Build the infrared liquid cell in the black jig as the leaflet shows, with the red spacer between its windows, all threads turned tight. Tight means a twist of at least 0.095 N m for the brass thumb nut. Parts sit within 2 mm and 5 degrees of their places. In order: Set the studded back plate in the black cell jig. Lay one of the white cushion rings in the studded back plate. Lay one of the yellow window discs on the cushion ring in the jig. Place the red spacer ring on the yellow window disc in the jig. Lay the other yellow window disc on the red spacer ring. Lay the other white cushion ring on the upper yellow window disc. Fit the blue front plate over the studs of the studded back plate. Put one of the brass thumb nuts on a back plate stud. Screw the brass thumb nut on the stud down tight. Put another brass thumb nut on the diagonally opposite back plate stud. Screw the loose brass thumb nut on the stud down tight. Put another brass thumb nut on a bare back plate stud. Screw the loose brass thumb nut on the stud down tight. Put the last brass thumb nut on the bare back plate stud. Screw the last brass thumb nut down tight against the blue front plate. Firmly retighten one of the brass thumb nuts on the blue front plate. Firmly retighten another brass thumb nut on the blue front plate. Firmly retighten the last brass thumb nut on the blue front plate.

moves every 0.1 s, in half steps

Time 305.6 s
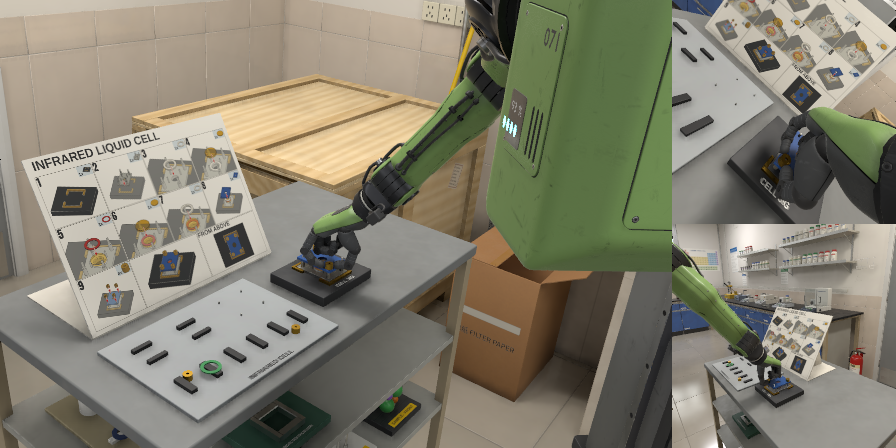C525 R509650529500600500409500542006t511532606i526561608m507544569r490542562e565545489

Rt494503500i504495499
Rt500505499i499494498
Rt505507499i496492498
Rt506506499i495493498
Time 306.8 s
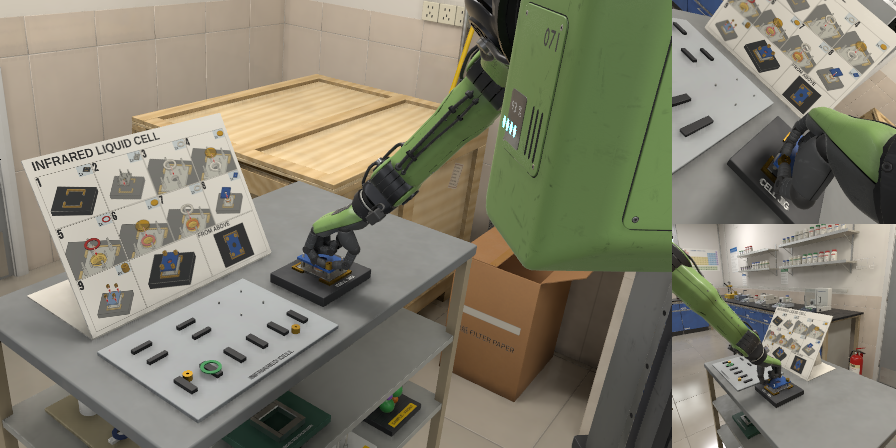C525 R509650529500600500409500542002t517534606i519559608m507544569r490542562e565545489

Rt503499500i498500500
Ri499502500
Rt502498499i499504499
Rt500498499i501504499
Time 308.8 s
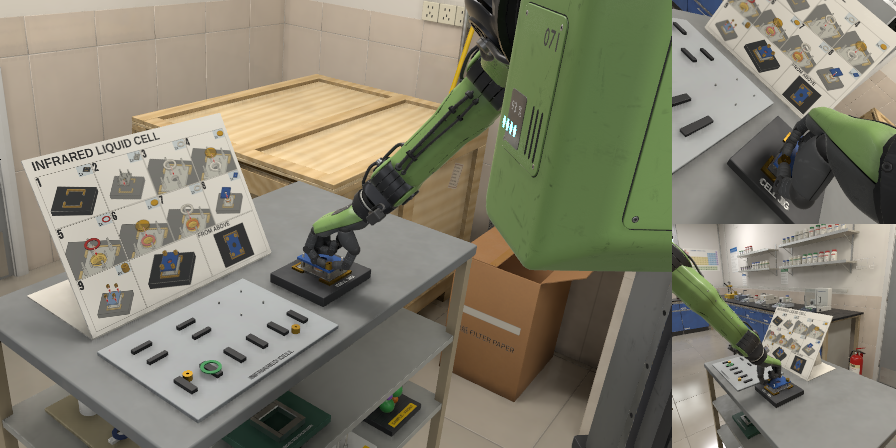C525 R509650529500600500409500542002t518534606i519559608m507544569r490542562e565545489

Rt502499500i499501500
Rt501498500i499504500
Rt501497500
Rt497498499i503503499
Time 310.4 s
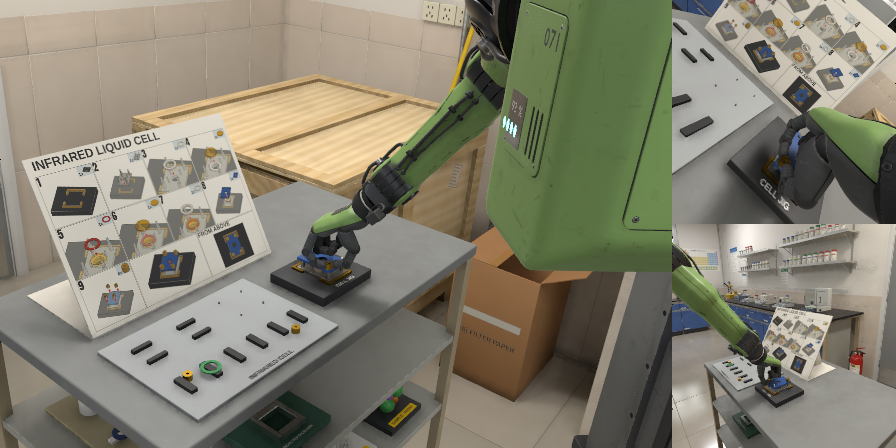C525 R509650528500600500409500542001t513535606i523558608m507544569r490542562e565545489

Rt507505497i496495497
Rt506505497i497494497
Rt505506497i498494497
Rt502499500i498500499
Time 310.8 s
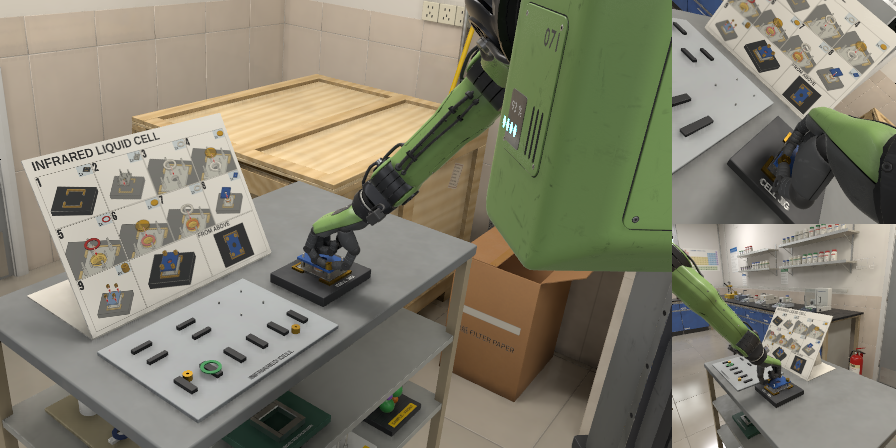C525 R509650529500600500409500542002t518534606i518559608m507544569r490542562e565545489

R500500500500500500500t502498500i499503500
Rt502497500i500505500
Rt499498499i502503499
Rt494500500i506501500
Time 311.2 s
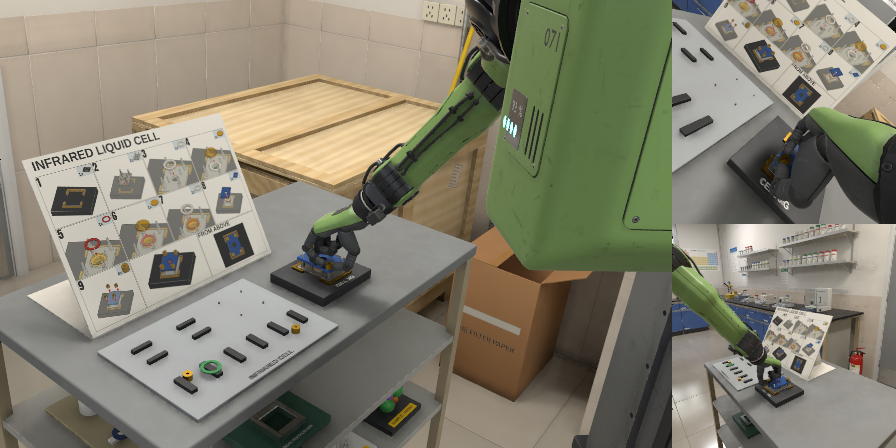C525 R509650529500600500409500542007t519531606i519563608m507544569r490542562e565546489

Rt490501500i509498500
Rt489502500i509496500
Rt494503500i505496500
Rt499505499i500494499
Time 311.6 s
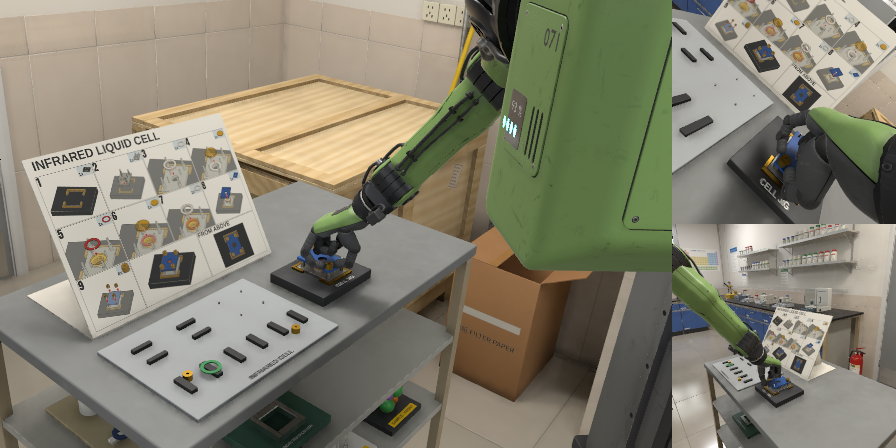C525 R509650529500600500409500542003t508534606i529559608m507544569r490542562e565546489

Rt504508499i496493498
Rt505508498i495492497
Rt505504499i496495498
hold
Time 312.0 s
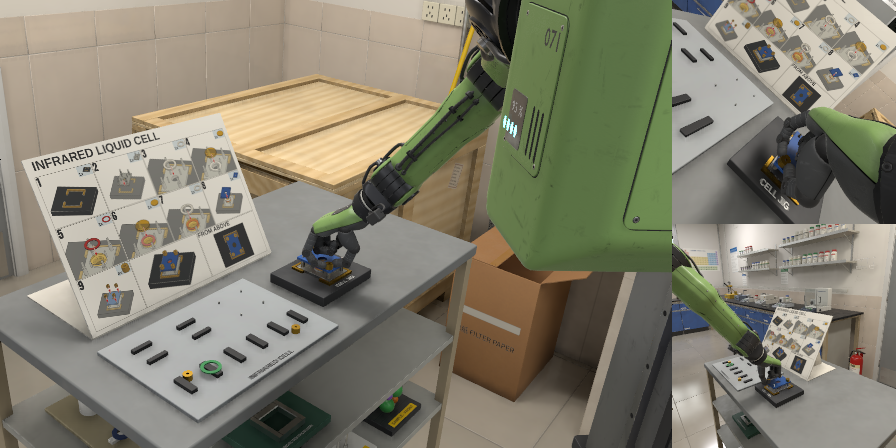C525 R509650529500600500409500542000t510537606i526556608m507544569r490542562e565546489

Rt506503498
Rt506504498i496496497
Rt507504498i496496497
Rt507505497i495496497
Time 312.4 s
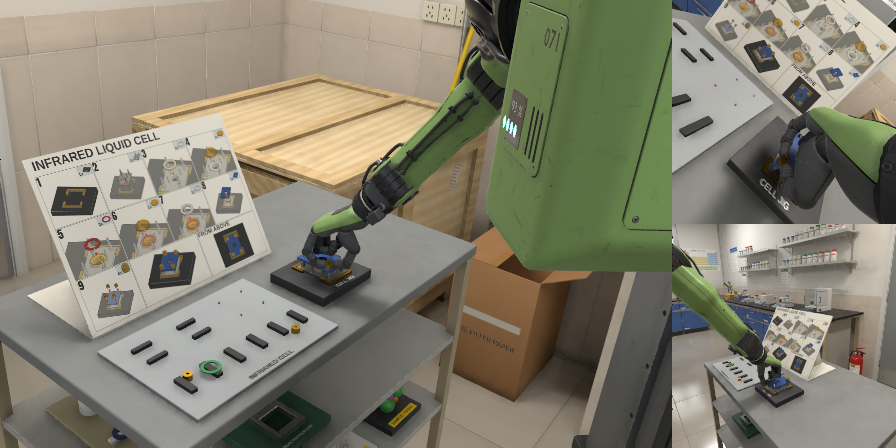C525 R509650529500600500409500542001t514535607i523558609m507544569r490542562e565546489

Rt506505497
Rt505505497i497494497
Rt504506497i499494497
R500500498t503499500i499502500
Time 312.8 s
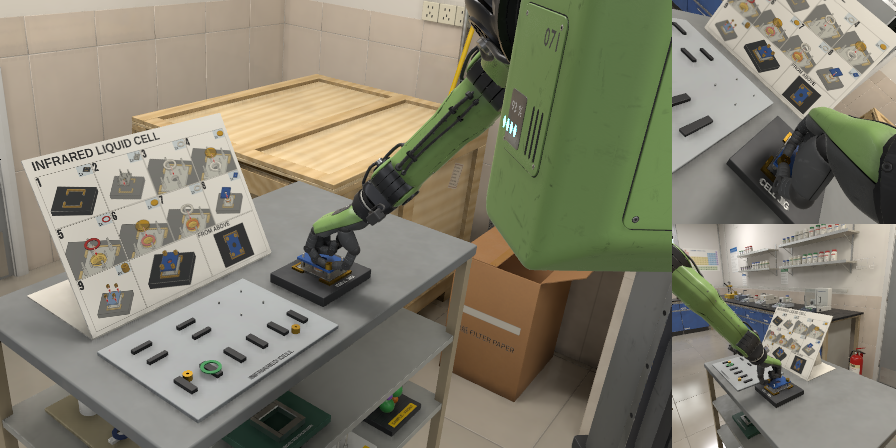C525 R509650529500600500409500542003t518534606i518558608m507544569r490542562e565546489

Rt502498499i499505499
Rt501498499i501505499
Rt496499500i504502500
Rt491500500i508499500
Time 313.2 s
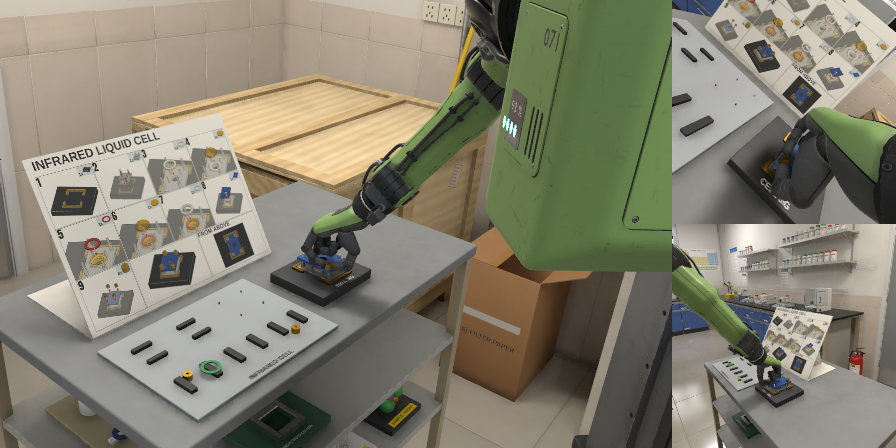C525 R509650528500600500409500542007t517532606i521563608m507544569r490542562e565546489

Rt489502500i510496500
Ri507496500
Rt497504500i502495500
Rt502506499i497493498
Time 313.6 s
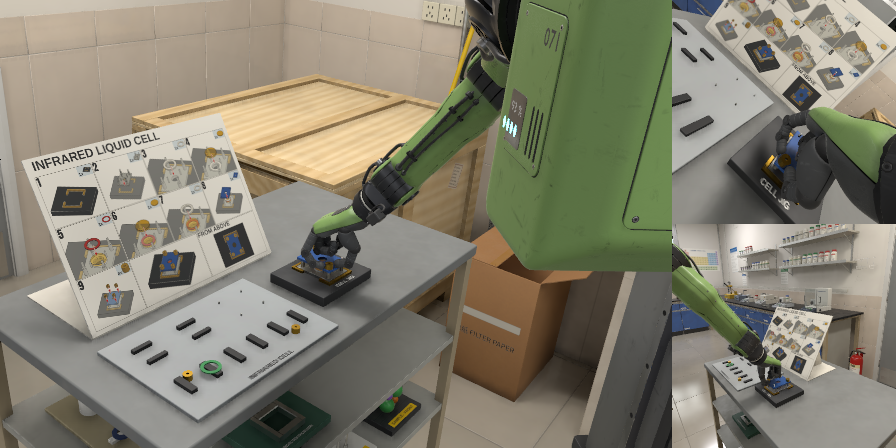C525 R509650528500600500409500542001t508535606i528558608m507544569r490542562e565546489

Rt505508499i495492498
Rt506505499
hold
Ri496496497
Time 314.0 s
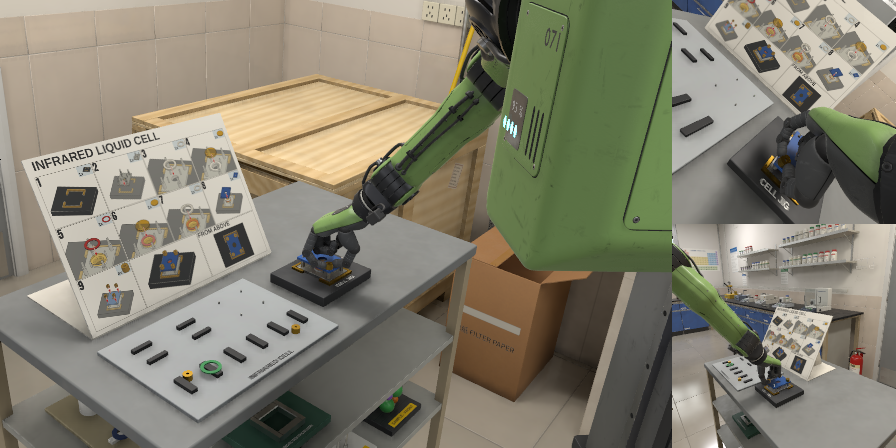C525 R509650529500600500409500542000t510537607i526556608m507544569r490542562e565545489

Rt506504498
Rt506504498i495496497
Rt507504497
Rt506505497i496495497
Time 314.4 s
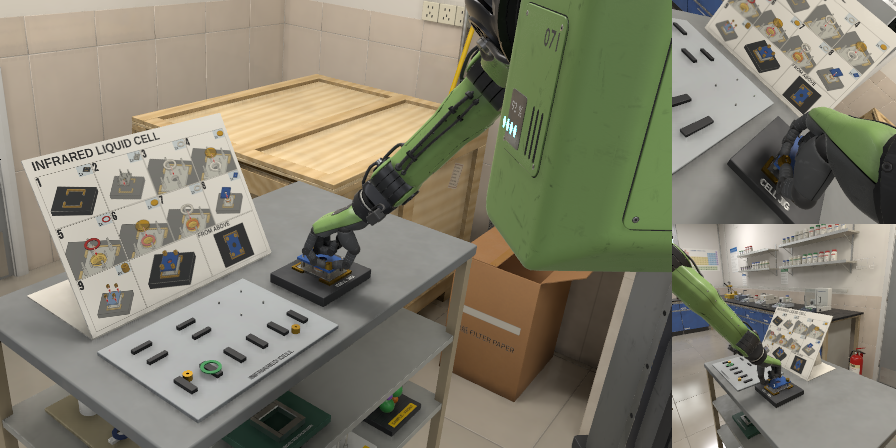C525 R509650529500600500409500542002t515534607i522558609m507544569r490542562e565546489

Rt506505497
Rt505506497
Rt503505497i500495497
Rt502502498i499499498
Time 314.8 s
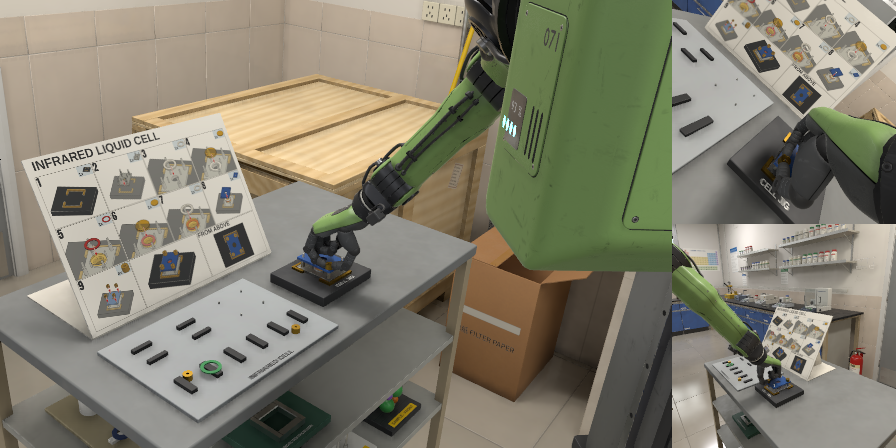C525 R509650529500600500409500542003t518534606i519559608m507544569r490542562e565546489

Rt502498499i499504499
Rt501497500i499504500
hold
Ri501502500
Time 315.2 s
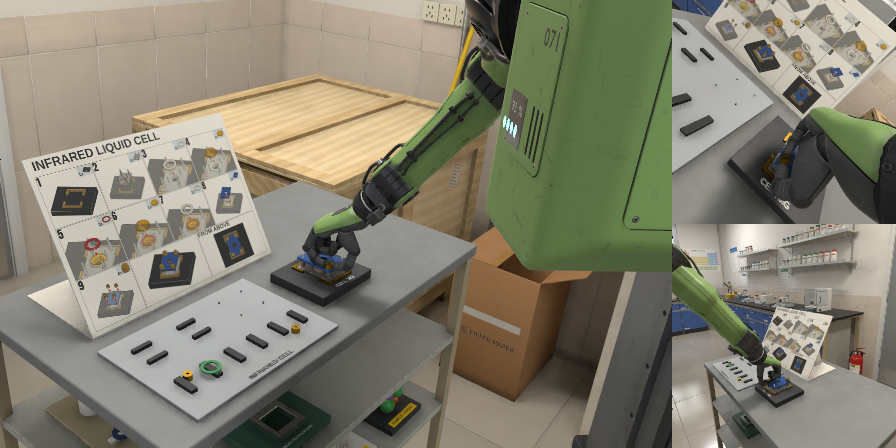C525 R509650528500600500409500542007t519531606i518563608m507544569r490542562e565546489

Rt499500500
hold
Rt500499500i499500500m500500501
Rt499498500i499501500m500499504r500499503
Ri499501500m500499505r500499504
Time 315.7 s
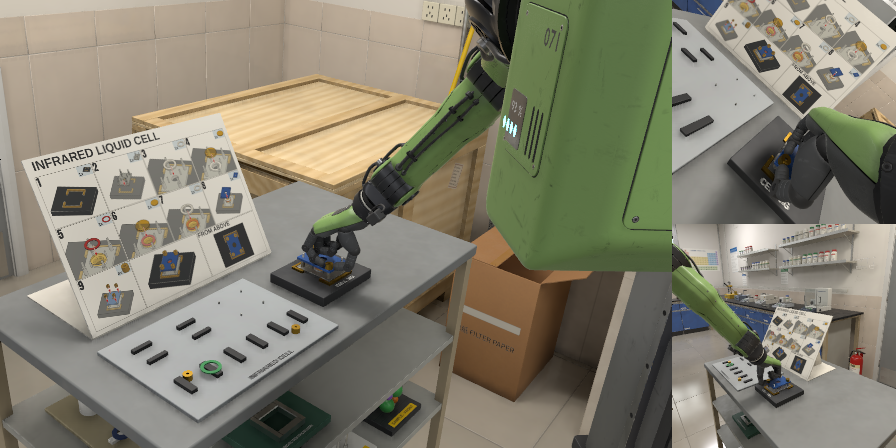C525 R509650528500600500409500542009t518530606i518564608m507544572r490541563e565546489

Rt499504500i500496500r500499504
hold
Ri500495500
Rt500503500i501495500
Rt500499500i500499500
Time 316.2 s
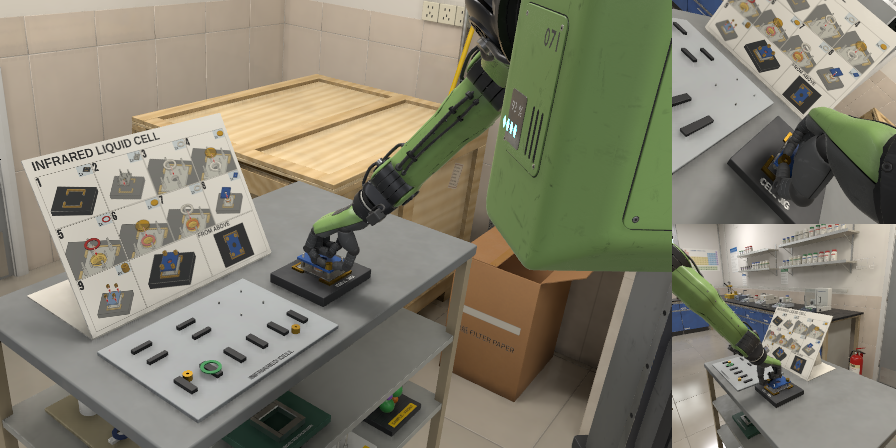C525 R509650529500600500409500542004t517533606i518560608m507543574r490540566e565546489

Rt500501499i500497498m500500498r500500498
Rt501503498i501496497m500500497r500500497
Rm500500497
Rt501504498i501495498m500500497r500500497
Rt500504499m500500497r500500497
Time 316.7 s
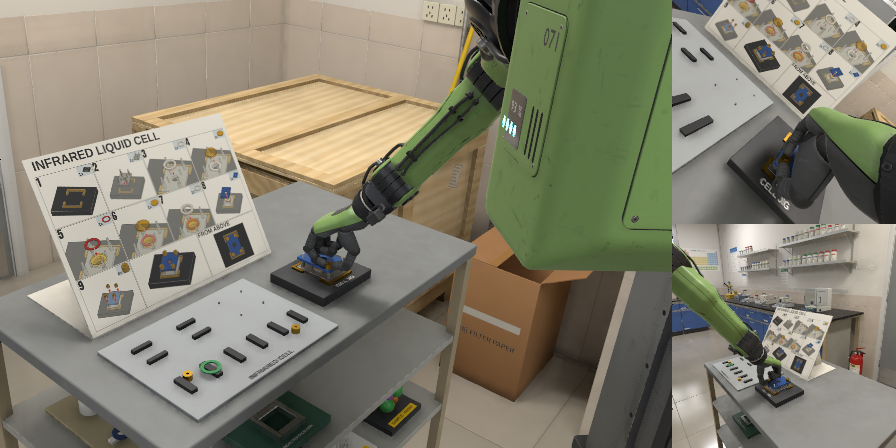C525 R509650529500600500409500542002t518534606i519559607m507543571r490541563e565546489

Rm500500497
Rm500500497r500500497
Rm500500497
hold
Rt500504498m500500497r500501497
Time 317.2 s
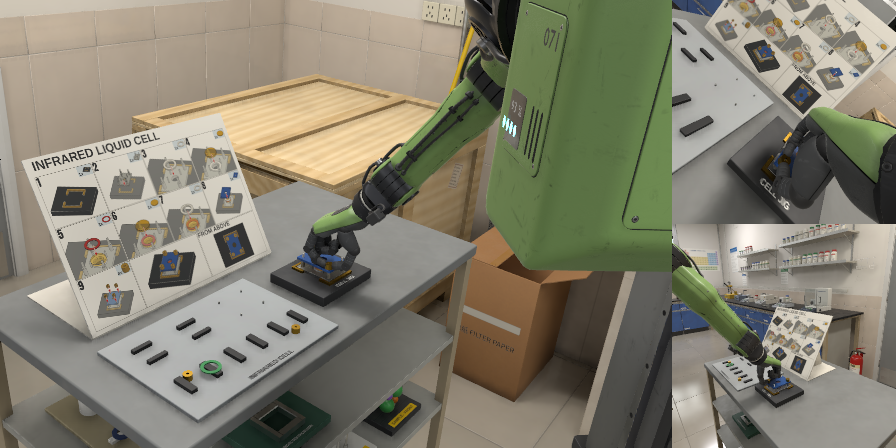C525 R509650529500600500409500542002t518534606i518559608m507544566r490541559e565546489

hold
hold
Rm500501498r500501499
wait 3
Rt501505498m500500501r500500501
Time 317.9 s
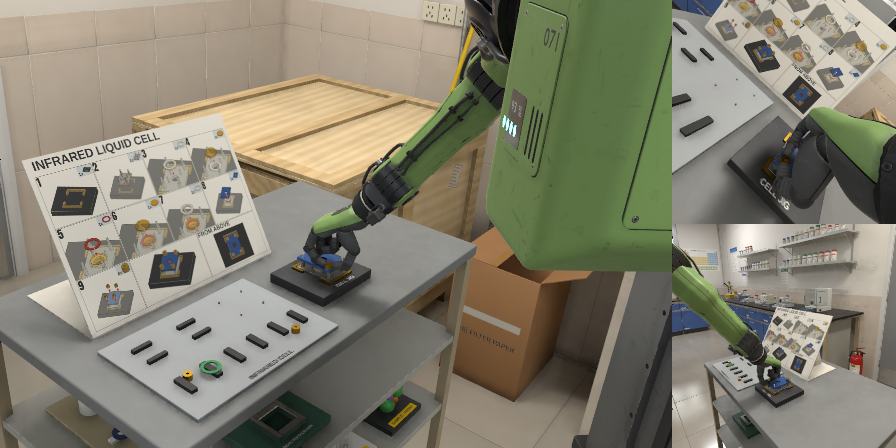C525 R509650529500600500409500542003t518534606i518559608m507545563r490542556e565546489

Rt500500499i500502499m500500502
Rt500498500i500505500m500500503r500499502
Rt498498500i503504500r500499502
Rt494499500i506501500m500500502r500499503
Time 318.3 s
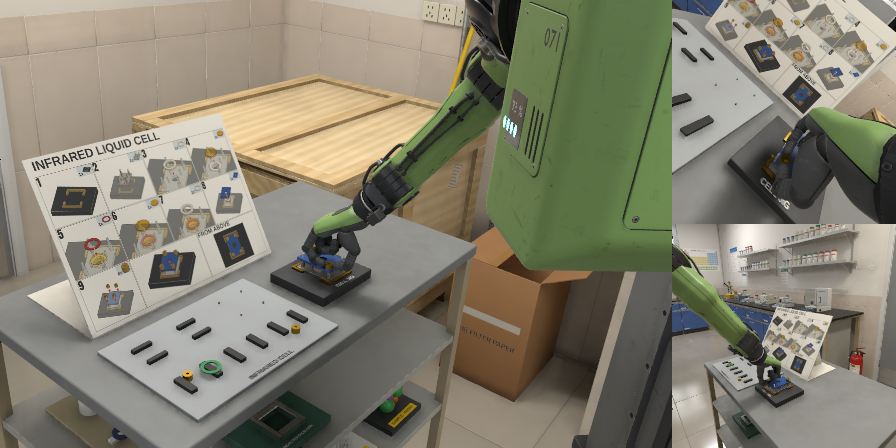C525 R509650528500600500409500542007t517532606i520563608m507544566r490541558e565546489

Rt491501500i509498500m500500502
Rt490502500i508496500r500500502
Rt495503500i504495500m500500502
Rt501505499i499494499r500500501
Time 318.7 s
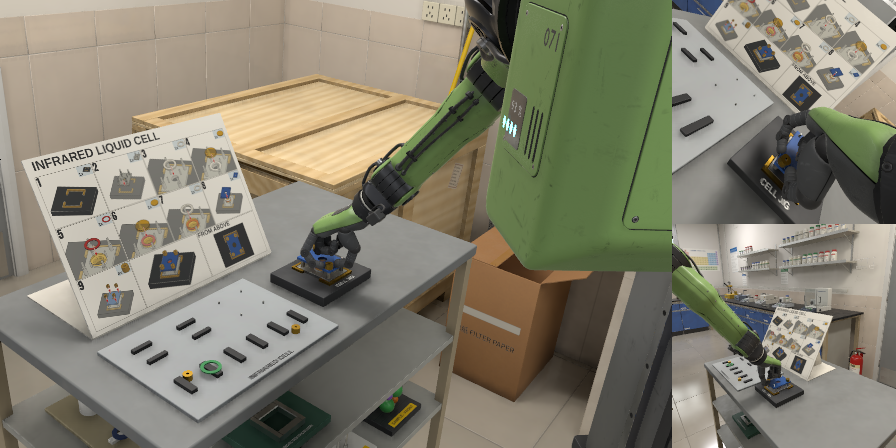C525 R509650528500600500409500542002t507534606i529558608m507544568r490541561e565546489

Rt505508499i496492498r500500501
Rt506506499i495494498
Rm500500501
Rt505504498
